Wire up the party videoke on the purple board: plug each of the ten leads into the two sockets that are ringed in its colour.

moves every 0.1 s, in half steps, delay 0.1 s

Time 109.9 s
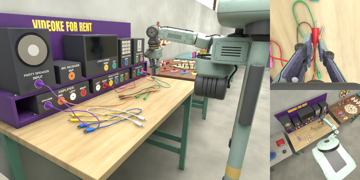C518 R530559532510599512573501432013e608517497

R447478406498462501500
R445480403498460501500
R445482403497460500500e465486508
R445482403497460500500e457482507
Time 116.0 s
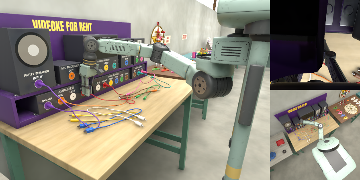C518 R438574478485599508548500588025e533527498

hold
R500500500
R508484494
R521456485500496500500
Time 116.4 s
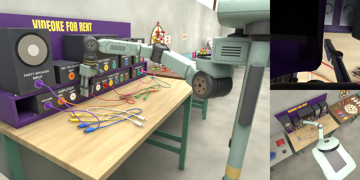C518 R438574478485599508548500588038e533527498

R540442473500476500500
R557450462500446500500e544486516
R566468457499424498500e550498521
R566480454499416498500
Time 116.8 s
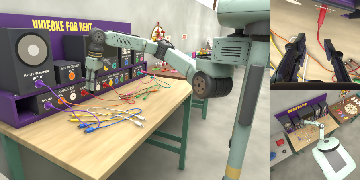C518 R448564471483599504523499597038e538524500

R563490457499412498500
R563496457500408497500e529530517
R560498459500410497500e524528514
R560500459499408498500e516528510
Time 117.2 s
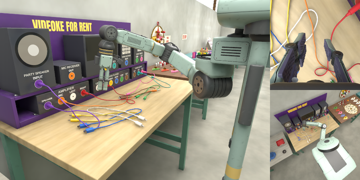C518 R463562461485599493453499588038e548529504

R558500461499408498500e523512510
R558502461499408498500e519500505
R560504459502408499500e520486502
R558506461502408499500e513496503
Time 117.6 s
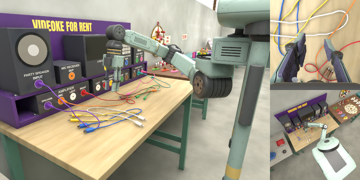C518 R475562453493599486408499540038e553530506

R560506459499408498500e511492501
R561508461499410498500e510490500
R561510461500412500500e510480497
R563512460500410500500e502488496
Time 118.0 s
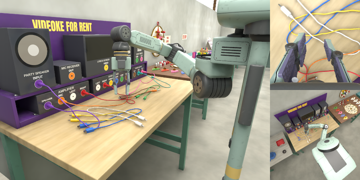C518 R488563444503599485403499474038e555528506

R564514458500412497500e502482496
R566520457499418498500e499496498
R559526462499436498500e494514502
R547532469499462498500e494526505
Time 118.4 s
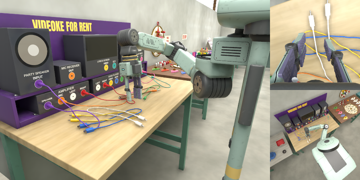C518 R502568436511599490434500425038e555527506

R528526480500482500500e497516503
R512512490
hold
R498500501
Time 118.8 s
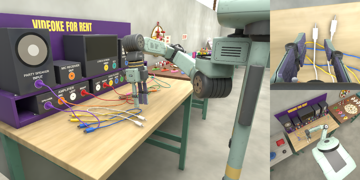C518 R505571433512599491440500420038e555529506

hold
R502510499499502498486
R507530492
R510546490500502500500
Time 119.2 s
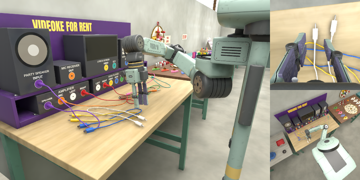C518 R506573433513599490439500420034e555530506

R510554490501504502500
R508550491e503518503
R505542496e501516502
R502528499e501512502
